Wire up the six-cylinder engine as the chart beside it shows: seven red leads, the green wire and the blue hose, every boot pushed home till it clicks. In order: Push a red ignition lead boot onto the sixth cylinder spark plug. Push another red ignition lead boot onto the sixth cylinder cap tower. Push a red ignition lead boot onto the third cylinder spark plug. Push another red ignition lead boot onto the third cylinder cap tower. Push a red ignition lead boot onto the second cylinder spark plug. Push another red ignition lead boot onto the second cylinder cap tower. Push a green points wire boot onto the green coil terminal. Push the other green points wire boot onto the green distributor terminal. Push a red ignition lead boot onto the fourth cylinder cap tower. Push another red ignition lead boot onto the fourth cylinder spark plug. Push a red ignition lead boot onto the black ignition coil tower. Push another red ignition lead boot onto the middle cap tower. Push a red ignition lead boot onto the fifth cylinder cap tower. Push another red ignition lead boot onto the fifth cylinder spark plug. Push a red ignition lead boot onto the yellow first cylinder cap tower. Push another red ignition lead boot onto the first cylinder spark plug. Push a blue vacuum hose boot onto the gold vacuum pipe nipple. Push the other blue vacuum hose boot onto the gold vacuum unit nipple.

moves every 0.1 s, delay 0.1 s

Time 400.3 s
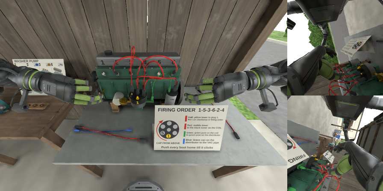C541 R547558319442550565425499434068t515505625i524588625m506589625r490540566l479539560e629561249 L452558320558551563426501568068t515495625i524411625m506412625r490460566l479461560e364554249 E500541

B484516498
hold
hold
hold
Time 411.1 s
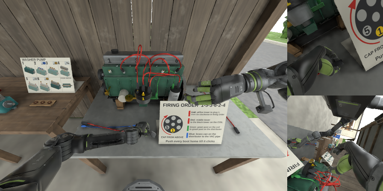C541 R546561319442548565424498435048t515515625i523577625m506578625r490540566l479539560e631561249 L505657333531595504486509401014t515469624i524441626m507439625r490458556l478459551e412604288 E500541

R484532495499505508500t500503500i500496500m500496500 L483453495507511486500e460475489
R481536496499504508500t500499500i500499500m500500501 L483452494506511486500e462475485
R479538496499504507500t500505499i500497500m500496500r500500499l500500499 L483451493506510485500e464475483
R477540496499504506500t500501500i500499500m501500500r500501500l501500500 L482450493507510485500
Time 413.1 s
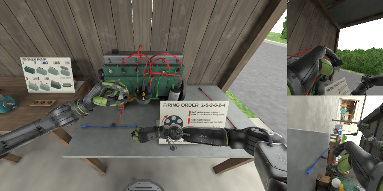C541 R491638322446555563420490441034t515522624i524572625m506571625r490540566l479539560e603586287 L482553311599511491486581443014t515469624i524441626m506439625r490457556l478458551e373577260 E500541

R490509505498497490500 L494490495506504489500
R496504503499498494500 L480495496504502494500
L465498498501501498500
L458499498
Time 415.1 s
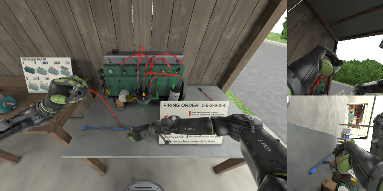C541 R486643325451564559423500437034t515522624i524571625m506571625r490540566l479539560e594582296 L450547310599496486497586450014t516468624i523440626m506439625r490457556l478458551e366562244 E500541

Lt500479493m499509496
hold
hold
hold
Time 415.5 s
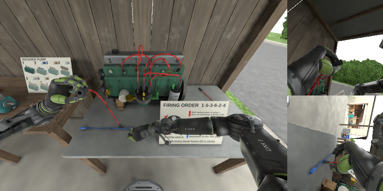C541 R486643325451564559423500437034t515522624i524571625m506571625r490540566l479539560e594582296 L450547310599496486497586450014t516469625i523440626m506439625r490457556l478458551e366562244 E500541

hold
hold
hold
hold
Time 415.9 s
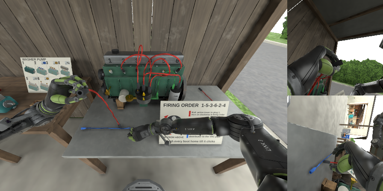C541 R486643325451564559423500437034t515522624i524571625m506571625r490540566l479539560e594582296 L450547310599496486497586450014t515469625i523440626m506439625r490457556l478458551e366562244 E500541

hold
hold
hold
hold
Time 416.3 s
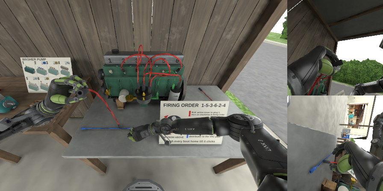C541 R486643325451564559423500437034t515522624i524571625m506571625r490540566l479539560e594582296 L450547310599496486497586450014t515469625i523440626m506439625r490457556l478458551e366562244 E500541

hold
hold
hold
hold
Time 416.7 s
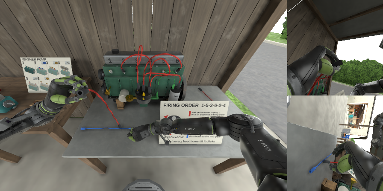C541 R486643325451564559423500437034t515522624i524571625m506571625r490540566l479539560e594582296 L450547310599496486497586450014t515469625i523440626m506439625r490457556l478458551e366562244 E500541

hold
hold
hold
hold
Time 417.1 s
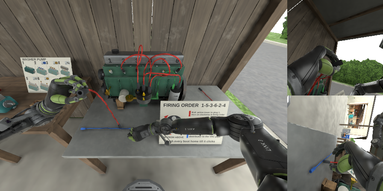C541 R486643325451564559423500437034t515522624i524571625m506571625r490540566l479539560e594582296 L450547310599496486497586450014t515469625i523440626m506439625r490457556l478458551e366562244 E500541

hold
hold
hold
hold
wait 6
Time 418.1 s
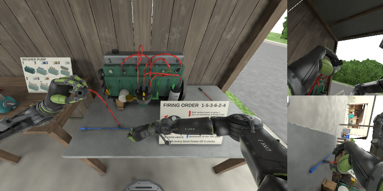C541 R486643325451564559423500437034t515522624i524571625m506571625r490540566l479539560e594582296 L450547310599496486497586450014t515469625i523440626m506439625r490457556l478458551e366562244 E500541

hold
hold
Lt500479492
hold
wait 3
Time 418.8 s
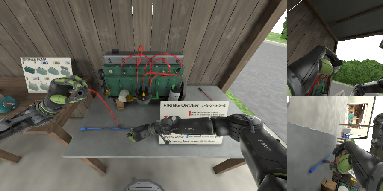C541 R486643325451564559423500437034t515522624i524571625m506571625r490540566l479539560e594582296 L450547310599496486497586450014t515469624i523440626m506439625r490457556l478458551e366562244 E500541

hold
hold
hold
hold
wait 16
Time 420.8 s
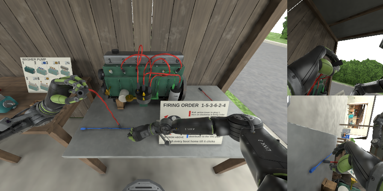C541 R486643325451564559423500437034t515522624i524571625m506571625r490540566l479539560e594582296 L450547310599496486497586450014t514468624i523440626m506439625r490457556l478458551e366562244 E500541

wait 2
R488505503502497499500 Lt502480493
R475511509505493498500
R465516516508489497500
R462520522510487498500
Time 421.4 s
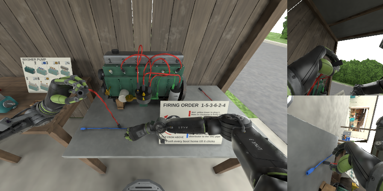C541 R479647328449562559427505431034t515522624i524571625m506571625r490540566l479539560e588584298 L450547310599496486497586450014t515468624i523440626m506439625r490457556l478458551e366562244 E500541

R466521526510485500500
R475520527510484502500
R483517525508486503500 L502498498
R488515521506490504500
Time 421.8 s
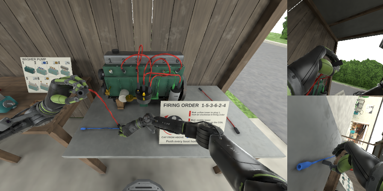C541 R465656339436554554444515418034t515522624i524572625m506571625r490540566l479539560e570599297 L451547310599496486497586450014t515468624i523440626m506439625r490457556l478458551e366562244 E500541

R490512515504494503500
R489509510
R490506508
R492505506
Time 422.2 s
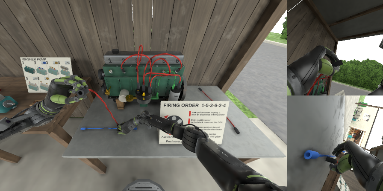C541 R460661345430550551451517415034t515522624i524572625m506571625r490540566l479539560e555603295 L451547310599496486497586450014t515468624i523440626m506439625r490457556l478458551e366562244 E500541

R496503504
R498501502
R499500500
hold
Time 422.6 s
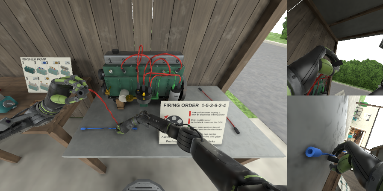C541 R458663347430550551450517415034t515522624i524572625m506571625r490540566l479539560e550603295 L451547310599496486497586450014t515468624i523440626m506439625r490457556l478458551e367562244 E500541

hold
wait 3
R502498500
hold
hold
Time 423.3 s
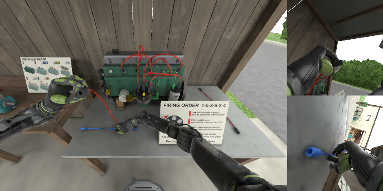C541 R458663347430550551450517415034t515522624i524572625m506571625r490540566l479539560e549603295 L451547310599496486497586450014t515468624i523440626m506439625r490457556l478458551e367562244 E500541

hold
Rt500505500i500495500m500495500
hold
Rt500505500i500495500m500495500
Rt500504500i500495500m500495500
Rt500504500i500495500m500495500
